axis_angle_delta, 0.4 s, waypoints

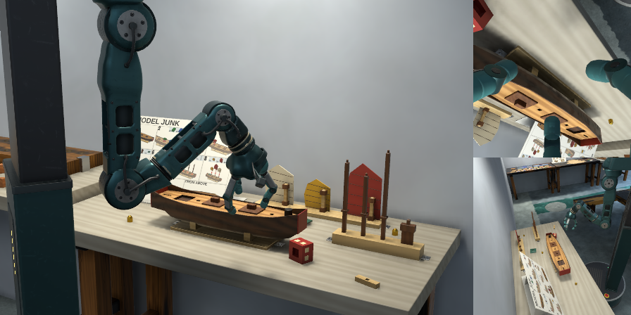R 368 32 916, 12 34 -93, -83 55 10, 74, tips 0 -46 152, 39 23 152, -39 23 152. Base. Camera -245 -1280 1377, 40 89 -24, 91 -41 0

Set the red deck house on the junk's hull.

position: 1.0 -0.3 -0.8; rotation: 0.66 0.14 -0.73 25.5; gripper: 7.4; thumb: 0.0 0.0 0.0; index: 0.0 0.0 0.0; middle: 0.0 0.0 0.0
base: 0.0 0.0 0.0
